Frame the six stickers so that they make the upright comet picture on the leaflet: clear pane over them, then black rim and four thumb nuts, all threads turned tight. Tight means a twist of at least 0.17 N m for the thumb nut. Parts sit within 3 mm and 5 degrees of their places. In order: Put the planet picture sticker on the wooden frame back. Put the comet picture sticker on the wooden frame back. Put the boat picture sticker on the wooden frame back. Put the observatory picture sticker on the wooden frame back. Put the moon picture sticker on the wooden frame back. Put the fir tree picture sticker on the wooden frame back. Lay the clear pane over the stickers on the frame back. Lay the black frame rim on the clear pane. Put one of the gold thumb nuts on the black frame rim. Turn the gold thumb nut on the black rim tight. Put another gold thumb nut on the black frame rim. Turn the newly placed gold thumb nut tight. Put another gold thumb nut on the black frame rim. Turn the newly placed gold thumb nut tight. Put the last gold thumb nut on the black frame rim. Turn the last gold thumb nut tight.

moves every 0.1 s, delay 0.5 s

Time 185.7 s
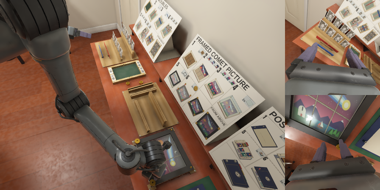C552 R507692298500600499588499453042e435626339 L409661501576553538560466428094e299603430

R489501552501460501500e488496477
R489500552501460500500e498496472
R488501550501460500500e504498475
R488501550501461500500e511500481
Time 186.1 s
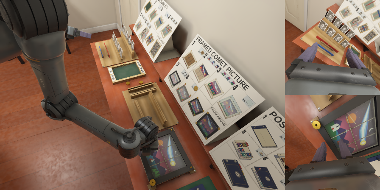C552 R502691322500600499598500521042e423624333 L409661501576553538560466428094e299603430

R488500550501461500500e518502487
R489500550500461500500e520504495
R489501550500460500500e524505503
R488501551500460501500e524506510
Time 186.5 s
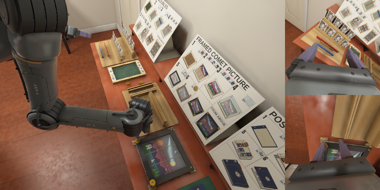C552 R496691345500600499567500574042e421622321 L409661501576553538560466428094e299603430

R489500551500460500500e524506516
R489500552501460500500e524506519
R489500551501460501500e523505524
R488500551500460501500e524503528
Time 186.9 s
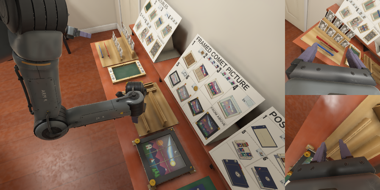C552 R491692365501600499520500598042e427623317 L409661501576553538560466428094e299603430

R488500551500460500500e525503530
R488500550500460500500e525501532
R488500550501460500500e526498534
R489501548501461501500e527496533
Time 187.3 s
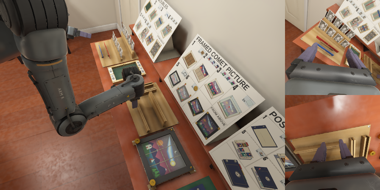C552 R485692390500600500452500588042e441626326 L409661501576553538560466428094e299603430

R491504541500462500500
R493508532500463500500
R496512521500466500500
R498512511501475501500
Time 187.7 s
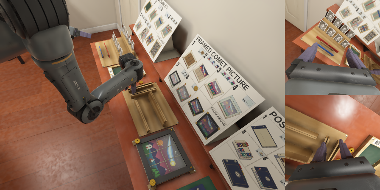C552 R480692413500600500410500543042e453627340 L409661501576553538560466428094e299603430

R498509504501484501500
R499504501
R499501500500498500500
R500500500
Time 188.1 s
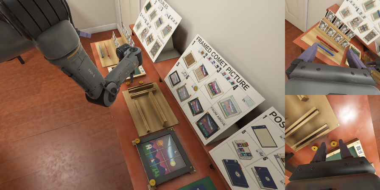C552 R476694429501600500400501492042e464624351 L409661501575553538560466428094e299603430

hold
hold
R500501500
R500507500
